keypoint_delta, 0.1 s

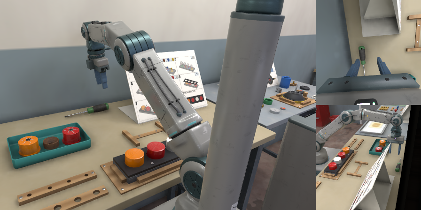R -222 344 1002, 11 99 9, 58 1 -82, 51. Base. Camera 1351, 2 40 92, 100 -6 0

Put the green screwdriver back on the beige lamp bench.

R512469470494501495494500495 B500500500
